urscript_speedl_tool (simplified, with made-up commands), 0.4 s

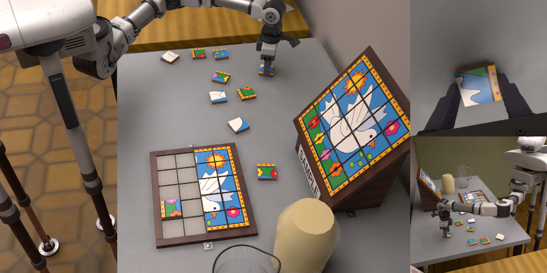R 217 941 1215, 1 100 -1, -23 -1 -97, 50. Base. Camera 960, 0 73 68, 100 1 0

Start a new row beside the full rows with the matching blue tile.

speedl(in_tool([-0.010, 0.024, -0.063, 0.00, 0.00, 0.13]), a=5)
rq_move(148)
set_base([0.000, 0.000, 0.000])
